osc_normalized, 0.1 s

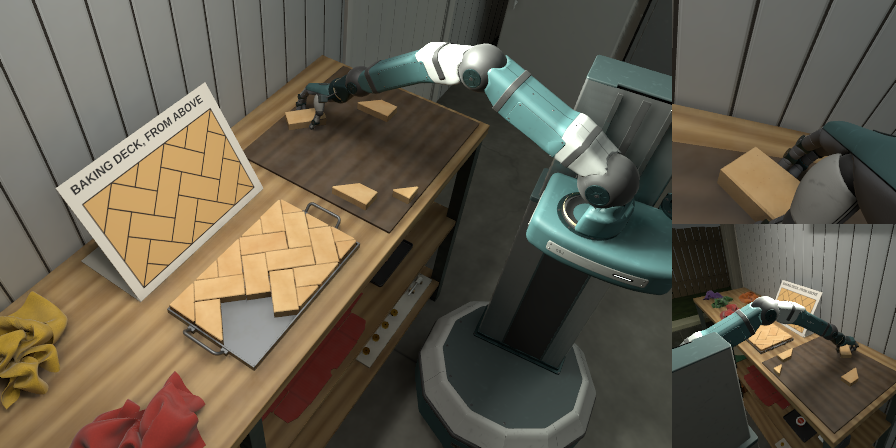R -44 -776 28, 25 -27 -93, -53 -84 10, 58, tips 15 11 124, 21 83 125, 4 84 125. Base. Camera 1092 -78 1114, -58 -30 -76, -49 87 3

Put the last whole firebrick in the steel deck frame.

[0.001, 0.000, -0.003, -0.056, -0.085, -0.081, -0.27, 0.000, 0.000, 0.000, 0.000, 0.000, 0.000, 0.000, 0.000, 0.000, 0.000, 0.000, 0.000]
